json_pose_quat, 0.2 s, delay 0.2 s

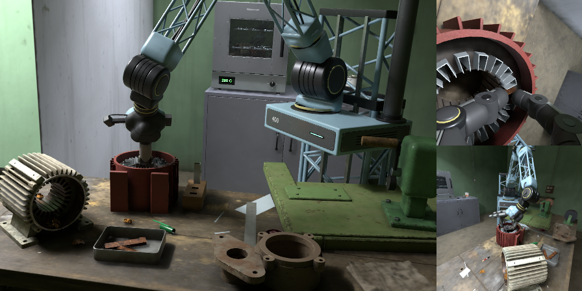R 643 -11 117, -17 -52 -84, -27 -80 54, 3, tips 0 -13 176, 30 119 162, 0 13 178, -30 121 160. Camera 1069 1130 505, -48 -83 -28, -87 49 5
{"arm": {"position": [0.643, -0.011, 0.117], "rotation": [0.280, 0.946, -0.154, -0.046], "gripper": 0.003, "thumb": [0.000, -0.013, 0.176], "index": [0.030, 0.119, 0.162], "middle": [0.000, 0.013, 0.178], "ring": [-0.030, 0.121, 0.160]}}

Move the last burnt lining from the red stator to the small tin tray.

{"arm": {"position": [0.644, -0.010, 0.176], "rotation": [0.276, 0.948, -0.154, -0.045], "gripper": 0.000, "thumb": [0.000, -0.008, 0.173], "index": [0.030, 0.113, 0.166], "middle": [0.000, 0.000, 0.173], "ring": [-0.030, 0.110, 0.169]}}
